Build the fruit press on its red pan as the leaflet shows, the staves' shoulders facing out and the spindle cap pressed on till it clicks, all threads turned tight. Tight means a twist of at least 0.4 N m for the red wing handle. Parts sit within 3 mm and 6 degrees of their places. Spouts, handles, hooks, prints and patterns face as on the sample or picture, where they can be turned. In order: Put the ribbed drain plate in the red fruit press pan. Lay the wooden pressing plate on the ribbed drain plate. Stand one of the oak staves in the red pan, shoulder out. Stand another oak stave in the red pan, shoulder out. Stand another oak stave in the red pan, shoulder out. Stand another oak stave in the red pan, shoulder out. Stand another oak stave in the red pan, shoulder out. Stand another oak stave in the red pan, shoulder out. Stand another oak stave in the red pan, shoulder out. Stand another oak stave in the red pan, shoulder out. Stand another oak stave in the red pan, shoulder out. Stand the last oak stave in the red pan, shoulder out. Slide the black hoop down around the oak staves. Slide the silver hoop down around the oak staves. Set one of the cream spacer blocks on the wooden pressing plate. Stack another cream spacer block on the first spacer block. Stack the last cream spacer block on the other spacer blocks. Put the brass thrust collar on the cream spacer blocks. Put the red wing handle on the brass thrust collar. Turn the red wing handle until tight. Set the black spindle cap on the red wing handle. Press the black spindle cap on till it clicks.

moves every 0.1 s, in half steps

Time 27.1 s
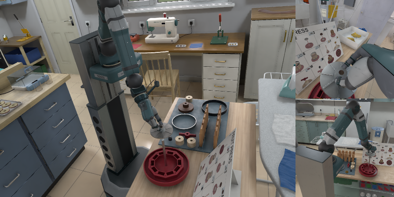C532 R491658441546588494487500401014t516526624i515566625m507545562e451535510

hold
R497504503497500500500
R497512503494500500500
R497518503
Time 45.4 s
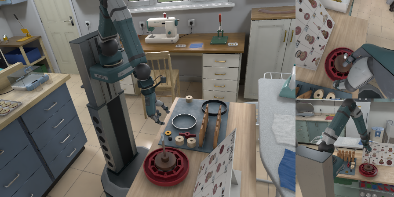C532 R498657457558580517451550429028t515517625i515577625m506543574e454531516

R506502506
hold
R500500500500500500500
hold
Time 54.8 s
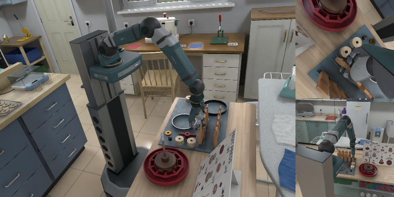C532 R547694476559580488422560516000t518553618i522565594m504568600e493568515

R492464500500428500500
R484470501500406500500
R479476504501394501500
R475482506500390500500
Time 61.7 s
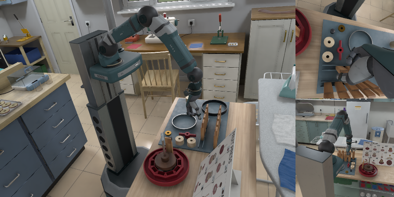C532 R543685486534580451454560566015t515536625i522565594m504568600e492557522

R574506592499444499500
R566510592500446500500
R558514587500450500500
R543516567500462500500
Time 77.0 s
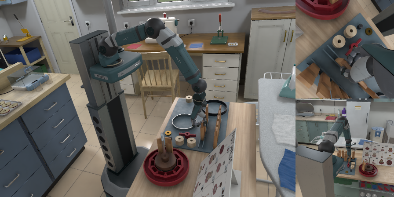C532 R552701487558580483423560522000t518555617i522568593m504569599e498571521

hold
hold
R499490501
R499480501
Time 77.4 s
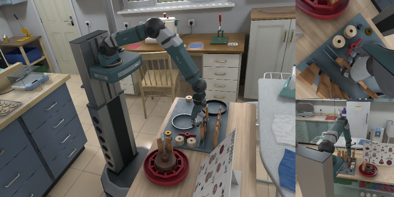C532 R552700487558580483423560522000t517555617i522568593m504570599e498571521

R500474500
R499468499
R496448496
R489430489
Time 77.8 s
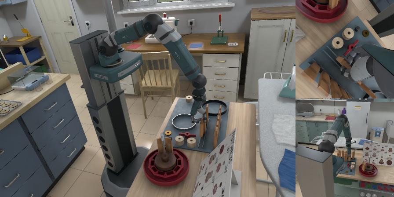C532 R551692487558580483423560522000t518556616i522568593m504570599e496564522

R473430476501504501500
R459438462501508501500
R444436449500510500500
R428428442500512500500
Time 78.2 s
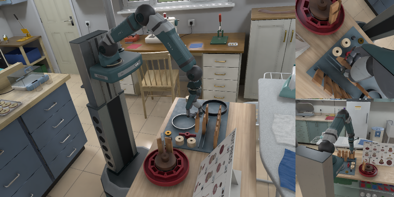C532 R543678479557580481424560525000t518556616i522568592m504570599e487553520

R421422440500514500500
R420422444500514500500
R420422447501514501500
R417426450501514501500
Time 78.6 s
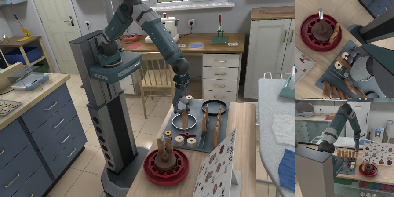C532 R526661467555580475427560533000t518556616i522567592m504570599e473540518

R424436457500512500500
R432452466500510500500
R429474469500512500500
R421490466500514500500
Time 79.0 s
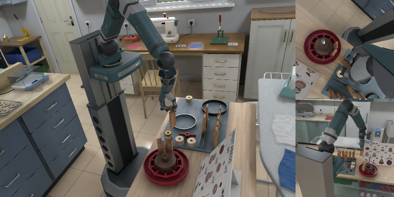C532 R509650459553580470430560539000t518556616i522567592m504570599e462533518

R407498466500514500500
R397504467501516501500
R414512476500514500500
R441526486500510500500
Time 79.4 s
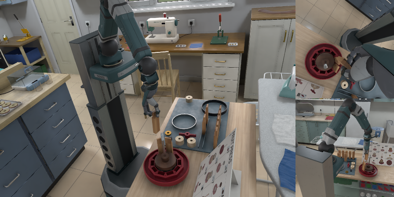C532 R489651452549580465435560546000t518556616i522567592m504570599e454531516

R468560493
R483592497
R490612499500502500500
R492612497
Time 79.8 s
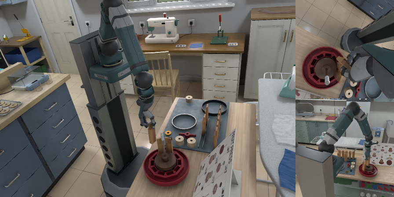C532 R484669450548580464436560548000t518556616i522567592m504570599e456539507

R493590499500502500500
R494562500
R497532503
hold
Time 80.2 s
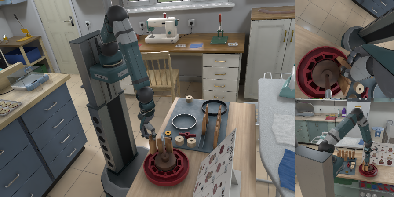C532 R483683450548580464437560549000t518556616i522567592m504570599e459548499

hold
hold
R506512497500496500500
R510524493500494500500
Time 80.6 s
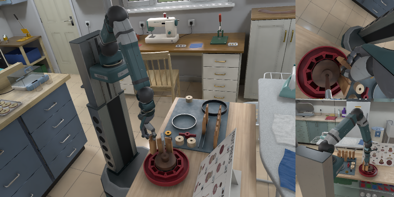C532 R483683450548580464436560548000t518556616i522567592m504570599e459549499

R509526494
R504522499500498500500
R500520500
R499520501
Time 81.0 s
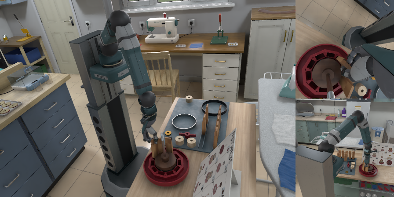C532 R485689449549580465435560546000t518556616i522567592m504570599e461553497

R494520503
R493518504
R493518504
R496518501
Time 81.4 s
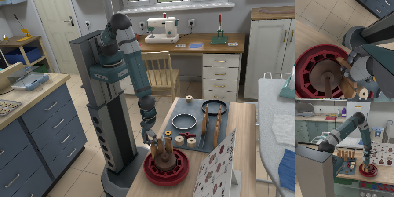C532 R484694450549580465435560546000t517556617i522568593m504570599e461556495

R499512501
hold
hold
Rt502484507m500499500
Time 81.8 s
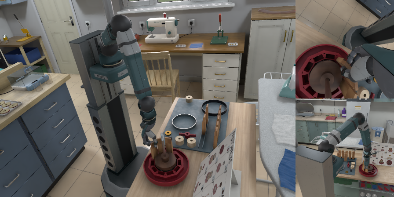C532 R484695450549580465435560546000t517555617i522567592m504570599e461557494

hold
Rt503483507
Rt501488504m500501500
Rt499494501
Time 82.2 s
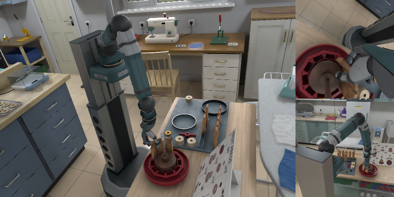C532 R484695450549580465435560546017t520537625i522567593m504569599e461557494

Rt497498500
Rt497500500
Rt497502499
Rt498502499
Rt499501500
hold
Rt499499501
R500498500
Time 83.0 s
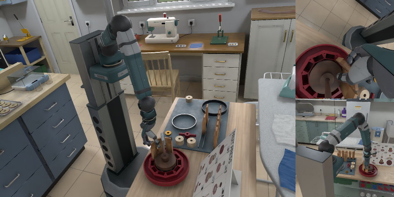C532 R484695450549580465435560546017t515537625i522567593m504570599e461557494

R499484501
R496470501
R496458501
R500452503
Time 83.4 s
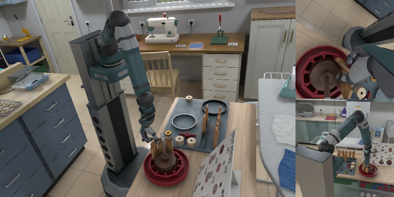C532 R483688450549580465435560546017t515536625i522567593m504570599e460553497

R513448504500498500500
R527450507500496500500
R548466514500494500500
R569486522500490500500
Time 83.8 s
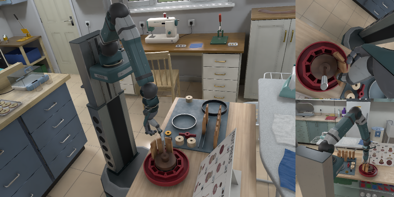C532 R491680453550580467434560544017t515536625i522567593m504570599e461546502

R593498526500486500500
R610502529500486500500
R620506527500486500500
R623512525500486500500
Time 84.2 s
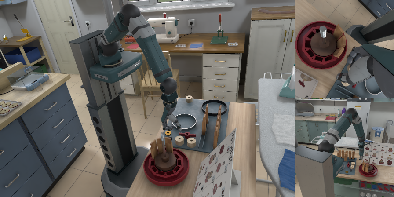C532 R511680459553580472430560538017t515536625i522567593m504570599e472550507

R623518519500486500500
R622520518500486500500
R622520518499488499500
R622520520499488499500
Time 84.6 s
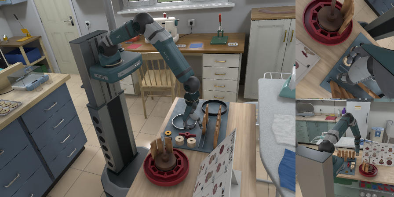C532 R541685464555580478426560530017t515536625i522567593m504570599e486561510

R616520523499488499500
R609520525499490499500
R586516522500492500500
R559510514
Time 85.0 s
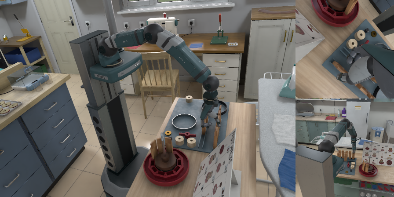C532 R562689469556581482424559525017t515536625i522567593m504570599e496576515

R530504507499498499500
hold
hold
hold
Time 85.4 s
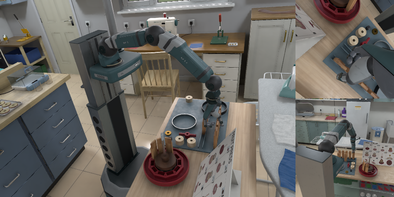C532 R565689469557580481424560525017t515536625i522567593m504570599e497579515

R499516499
R499532499500502500500
R499542499
R499544499
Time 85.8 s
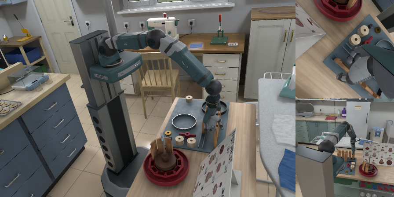C532 R564696469557580481424560525017t515536625i522567593m504570599e498583515

R501538499
R506526497
R504514499
hold
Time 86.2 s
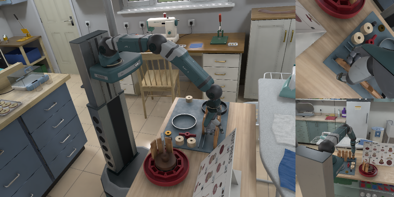C532 R565701469557580481424560525017t515536625i522567593m504570599e499589514

hold
R500500500
Rt502511497
Rt503516494
Rt503516494
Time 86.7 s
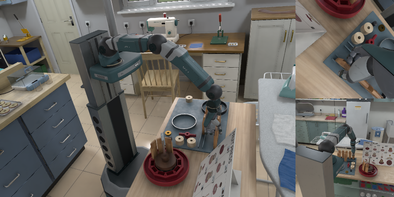C532 R565701469557580481424560525006t517548621i522567593m504570599e499589514

Rt503515493
Rt503515492
Rt503514491
Rt502514491m500499500
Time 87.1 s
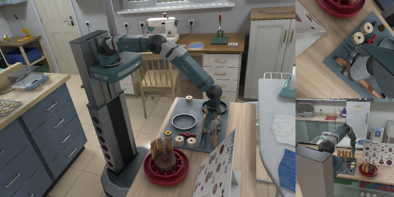C532 R565701469557580481424560525000t519556617i522568593m504571598e499589514

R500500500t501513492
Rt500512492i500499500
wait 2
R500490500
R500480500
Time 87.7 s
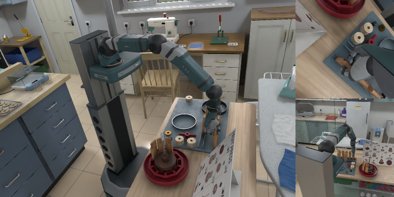C532 R565700469557580481424560525000t518557617i522568592m504571598e499588514

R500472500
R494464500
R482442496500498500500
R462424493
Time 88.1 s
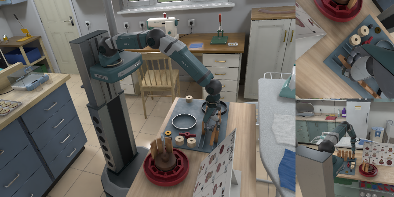C532 R564694469557580481424560525000t517558616i522568592m504571598e497580515

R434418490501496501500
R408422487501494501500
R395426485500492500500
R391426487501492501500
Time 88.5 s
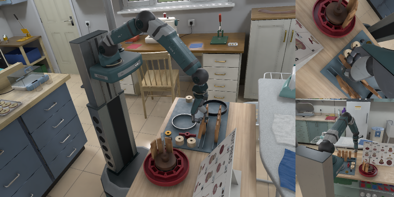C532 R546675466558579483424561522000t517558616i522568592m504571598e486558514

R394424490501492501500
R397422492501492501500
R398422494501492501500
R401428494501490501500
